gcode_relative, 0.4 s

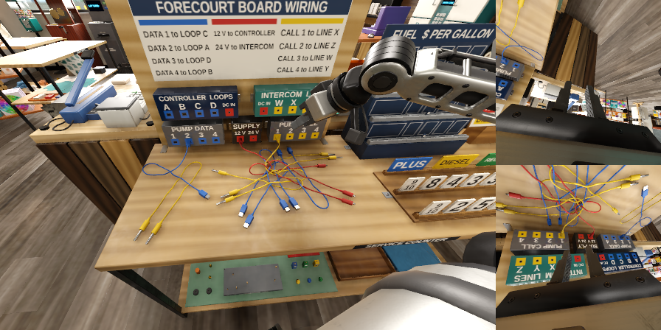R 441 -320 234, 64 9 -77, -15 99 0, 28. L 445 330 240, 64 0 -76, -1 100 0, 27. Base. Head -23 43. Camera 116 -33 470, 67 -29 -68, -39 -92 0

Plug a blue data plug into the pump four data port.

T1 G91 G1 X-7.3 Y18.5 Z-9.7 A-0.1 B0.0 C16.3 S28.1
